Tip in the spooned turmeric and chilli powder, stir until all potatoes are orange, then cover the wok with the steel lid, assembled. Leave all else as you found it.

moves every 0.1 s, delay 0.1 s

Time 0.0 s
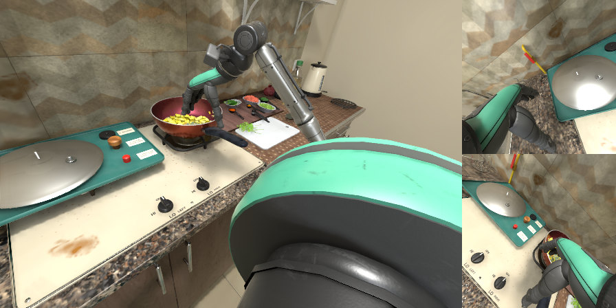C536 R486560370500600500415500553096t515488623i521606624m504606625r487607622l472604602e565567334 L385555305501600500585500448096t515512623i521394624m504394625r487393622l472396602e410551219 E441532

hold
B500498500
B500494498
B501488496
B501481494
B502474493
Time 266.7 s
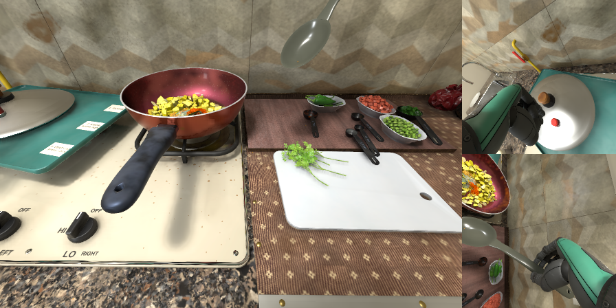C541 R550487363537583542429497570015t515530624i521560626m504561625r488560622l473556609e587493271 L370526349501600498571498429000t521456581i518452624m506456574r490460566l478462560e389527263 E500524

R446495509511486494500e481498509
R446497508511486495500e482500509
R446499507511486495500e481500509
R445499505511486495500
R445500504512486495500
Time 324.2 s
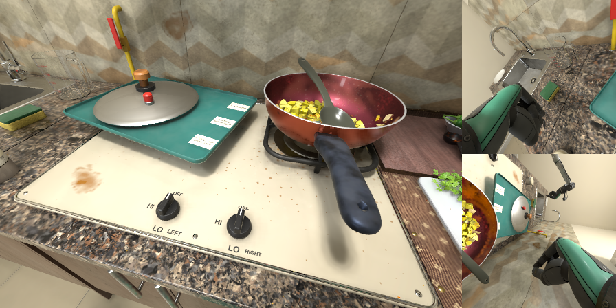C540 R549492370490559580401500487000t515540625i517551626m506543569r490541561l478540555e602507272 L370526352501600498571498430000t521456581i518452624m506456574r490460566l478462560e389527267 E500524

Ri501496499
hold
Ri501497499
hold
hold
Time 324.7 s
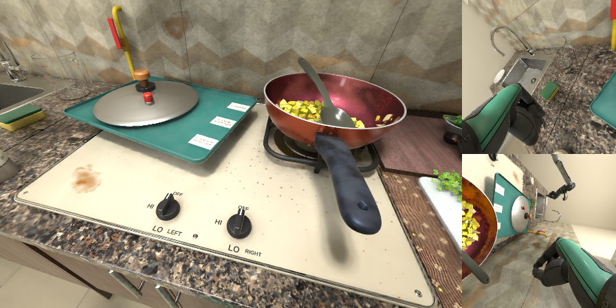C540 R549492370490559580401500487000t515540624i517551625m506543569r490541561l478540555e602507272 L370526352501600498571498430000t521456581i518452624m506456574r490460566l478462560e389527267 E500524

hold
Rt500504498i500499499
hold
hold
hold
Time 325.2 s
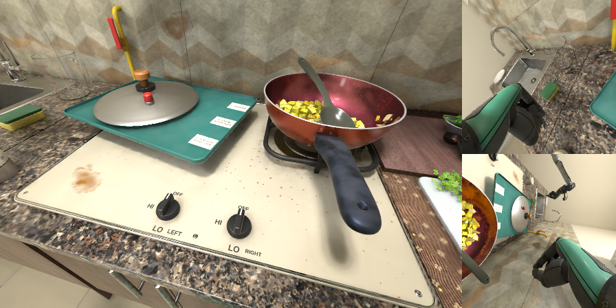C540 R549492370490559580401500487000t514538624i517549625m506543569r490541561l478540555e602507272 L370526352501600498571498430000t521456581i518452624m506456574r490460566l478462560e389527267 E500524

hold
hold
hold
Ri501500500
hold
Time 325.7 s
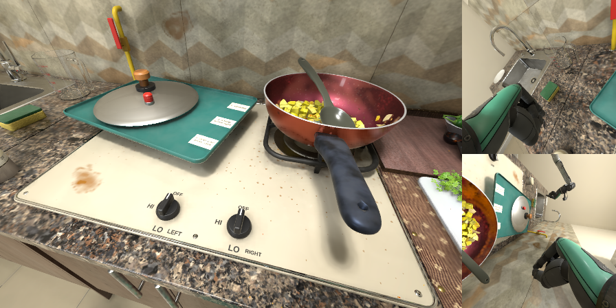C540 R549492370490559580401500487000t514538624i517549625m506543569r490541561l478540555e602507272 L370526352501600498571498430000t521456581i518452624m506456574r490460566l478462560e389527267 E500524

Rt500504499i500501500
hold
hold
Ri500501500
hold
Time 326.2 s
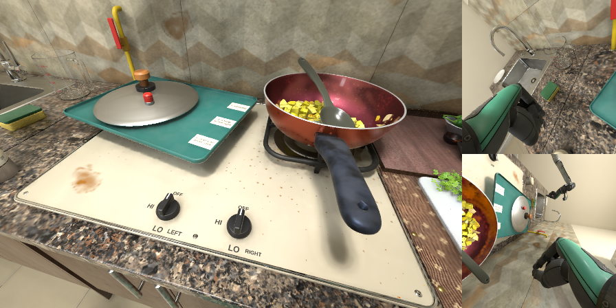C540 R549492370490559580401500487000t514538624i518549625m506543569r490541561l478540555e602507272 L370526352501600498571498430000t521456581i518452624m506456574r490460566l478462560e389527267 E500524

hold
hold
hold
hold
hold
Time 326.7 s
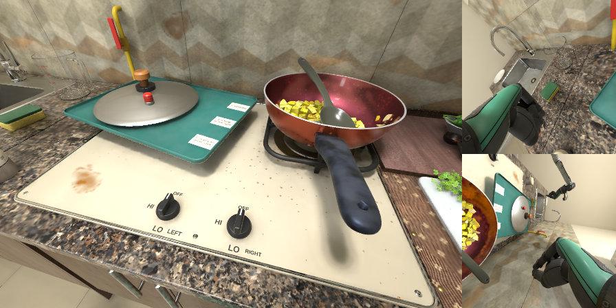C540 R549492370490559580401500487000t514538624i518549625m506543569r490541561l478540555e602507272 L370526352501600498571498430000t521456581i518452624m506456574r490460566l478462560e389527267 E500524

Rt500504498
hold
hold
hold
hold
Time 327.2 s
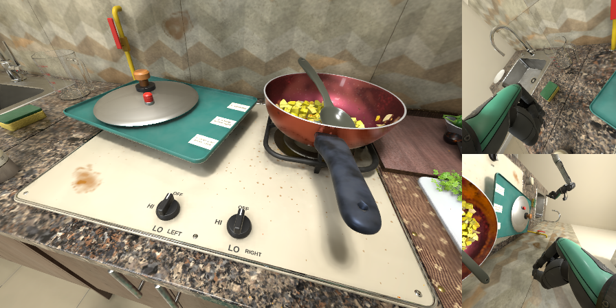C540 R549492370490559580401500487000t514538623i518549625m506543569r490541561l478540555e602507272 L370526352501600498571498430000t521456581i518452624m506456574r490460566l478462560e389527267 E500524

hold
Rt500502499i500504501
Rt505508497i500506502m500500501
Rt525516494i498538503m499498516r500498507l501500501
Rt541528483i501568493m498524549r498505537l501498516
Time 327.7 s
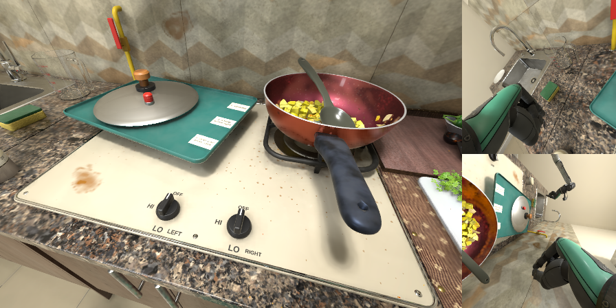C540 R549492370490559580401500487000t516539623i518551626m506543569r490541561l478540555e602507272 L370526352501600498571498430000t521456581i518452624m506456574r490460566l478462560e389527267 E500524

Rt540537470i508578474m497578550r493547558l493518544
Rt520543461i510558468m499607512r487597531l482561542
Rt499537467i507528478m500581482r492591499l480582510
Rt494522480i503506494m501527486r501547485l488553492
Rt497508492i500496505m500503497r502513491l499516491
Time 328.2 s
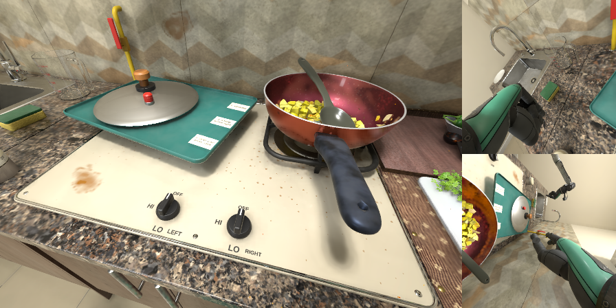C540 R549492370490559580401500487034t562593581i526642599m504644611r479626612l462597603e602507272 L370526352501600498571498430000t521456581i518452624m506456574r490460566l478462560e389527267 E500524

Rt499501499i499479514m500488508r502499501l500503497
Rt503497503i497457513m500467512r503480509l502494503
Rt506495504i497450500m501452505r504457509l505475506
Rt505495505i498464491m501458497r504453501l507461501
Rt503497504m500473491r503467493l505468495
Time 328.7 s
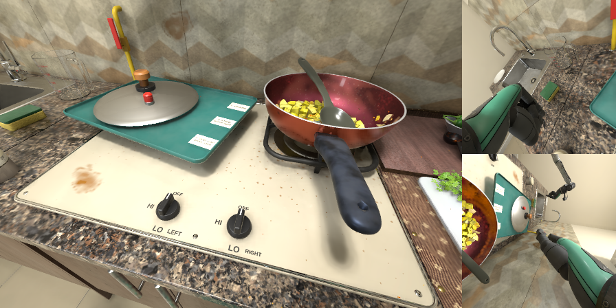C540 R549492370490559580401500487000t561599576i524597613m505611620r484614615l463604598e602507272 L370526352501600498571498430000t521456581i518452624m506456574r490460566l478462560e389527267 E500524

Rt502499502l502483494
Rr500495497
Rr500497498l501496498
hold
hold
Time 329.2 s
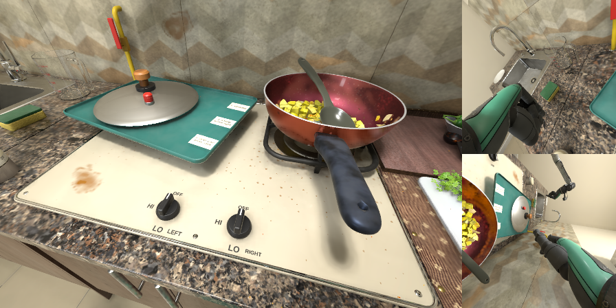C540 R549492370490559580401500487000t565596579i523581605m505585611r487579607l468569592e602507272 L370526352501600498571498430000t521456581i518452624m506456574r490460566l478462560e389527267 E500524

R500500500
R501505500497501500500
R501511500494502500500
R501520501489503500500
R501527502486504500500
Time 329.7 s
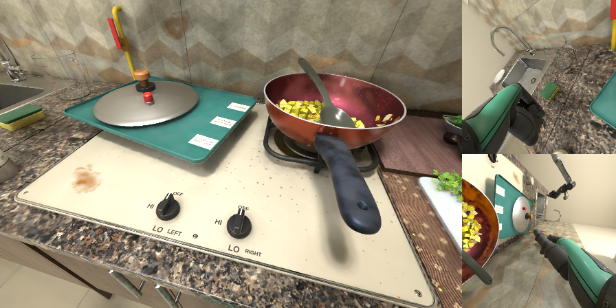C540 R550494370491562578401500489000t565596579i523581605m505585611r487579606l468568592e602507273 L370526352501600498571498430000t521456581i518452624m506456574r490460566l478462560e389527267 E500524

R502531502484505500500
R502533502483505500500
R502534502482506500500e492502507
R502535502481506500500e490502508
R502535502481505500500e488503509
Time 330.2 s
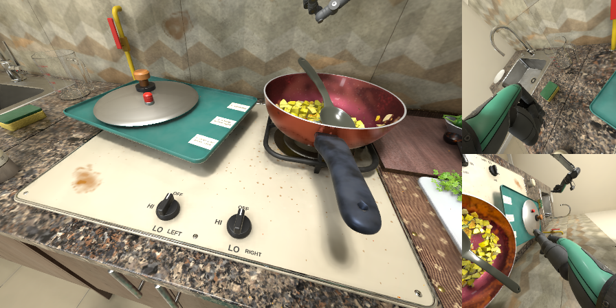C540 R551513370498584555400498499000t565596579i523581605m505585611r487579606l468568592e598509277 L370526352501600498571498430000t521456581i518452624m506456574r490460566l478462560e389527267 E500524

R502535503482505500500
R502535503482505500500
R502535503482506500500
R503533503484505500500
R502530502487504500500
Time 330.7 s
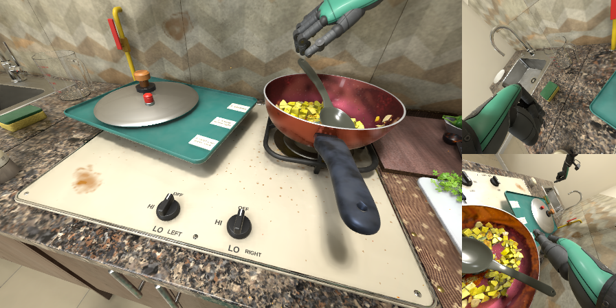C540 R552530370501596528400498508000t565596579i523581605m505585611r487579606l468568592e591512282 L370527352501600498571498430000t521456581i518452624m506456574r490460566l478462560e389527267 E500524

R502527502492503500500
R502524502496502500500
R502522503
R501520503499500500500
R501520503e502506499
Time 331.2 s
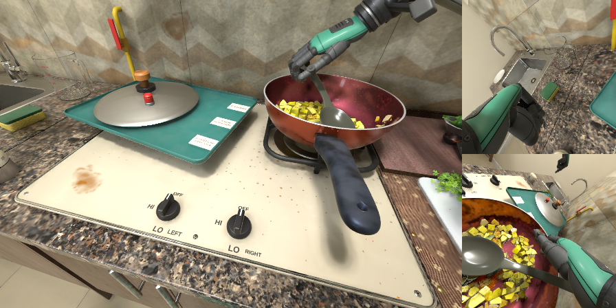C540 R553545371502599514401500513000t565596579i523581605m505585611r487579606l468568592e588518286 L370527352501600498571498430000t521456581i518452624m506456574r490460566l478462560e389527267 E500524

R502519502
R505516501
R508513501
R511507500
R513503498
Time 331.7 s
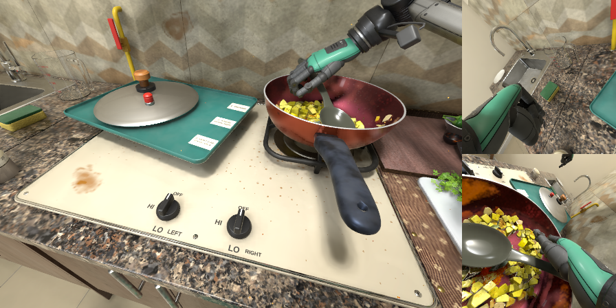C540 R555554372502599514401500513000t565596579i523581605m505585611r487579606l468568592e590521286 L370526352501600498571498430000t521456581i518452624m506456574r490460566l478462560e389527267 E500524

R514501498
R512501498
R507500499
hold
hold
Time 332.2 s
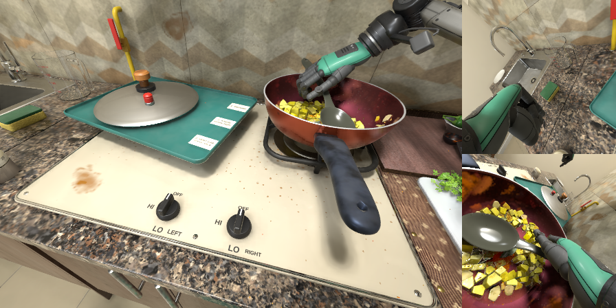C540 R561555372502599514401500513000t565596579i523581605m505585611r487579606l468568592e592522285 L370526352501600498571498430000t521456581i518452624m506456574r490460566l478462560e389527267 E500524

hold
hold
hold
hold
hold
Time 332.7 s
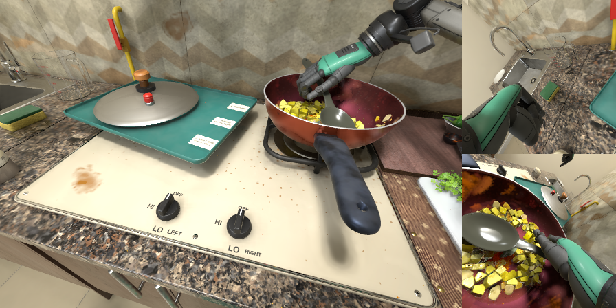C540 R561555372502599514401500513000t565596579i523581605m505585611r487579606l468568592e592522285 L370526352501600498571498430000t521456581i518452624m506456574r490460566l478462560e389527267 E500524

hold
hold
hold
hold
hold
